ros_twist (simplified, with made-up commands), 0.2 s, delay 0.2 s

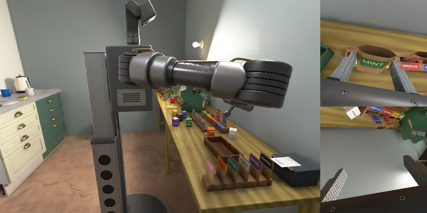R 580 -44 250, 43 81 -41, -78 56 28, 110. L 572 434 184, 67 -9 -74, -10 -99 4, 64. Base. Camera 117 -837 483, 7 96 -28, 100 -7 -1

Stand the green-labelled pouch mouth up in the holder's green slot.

right_twist: {linear: {x: 0.000, y: 0.000, z: 0.000}, angular: {x: 0.00, y: 0.00, z: 0.00}}
right_gripper: {position: 0.110}
left_twist: {linear: {x: 0.032, y: 0.026, z: -0.064}, angular: {x: 0.03, y: -0.25, z: 0.23}}
left_gripper: {position: 0.063}
cmd_vel: {linear: {x: 0.000, y: 0.000}, angular: {z: 0.00}}
